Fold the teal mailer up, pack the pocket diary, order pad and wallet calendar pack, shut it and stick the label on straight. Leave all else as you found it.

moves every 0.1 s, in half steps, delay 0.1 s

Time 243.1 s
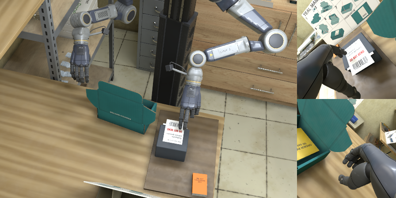C547 R453787548504598481502481402029t515525624i521569625m504568625r488569621l472571609e489769642 L557794498502599489518510598096t515512623i523395624m506394625r490459565l478461558e636727548

L526498388504496501500l501500501e490460457
L522498388504496501500
L522498388504496501500t500499500
L522498388504496501500
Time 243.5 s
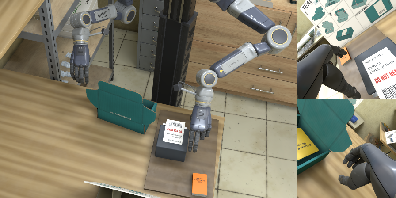C547 R452788548504598481502481402029t515525624i521569625m504568625r488569621l472571609e489769642 L562794472501600494515506599096t515512623i523395624m506394625r490459566l479461559e632719538

L522502390504496501500e459466445
L520506392506496499500e451472446
L516516407504496499500e446494455
L508534434502496502500
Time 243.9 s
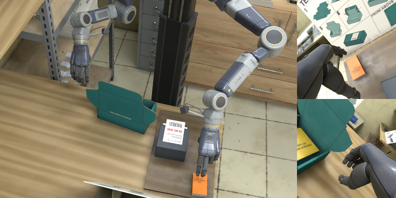C547 R452788548504598481502481402029t515525624i521569625m504568625r488569621l472571609e489769642 L567796449500600499512501599096t515511623i523395624m506394625r490459566l479461559e622714526

L503546461
L502546484500498500500
L502536498
L500516502500500498500
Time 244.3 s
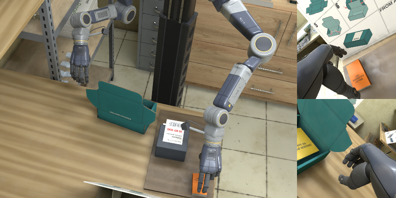C547 R452787548504598481502481402029t515525624i521569625m504568625r488569621l472571609e489769642 L567805442499600500511500599096t515511623i523395624m506394625r490459566l479461559e615719524

hold
hold
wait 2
L499498504
L497498504
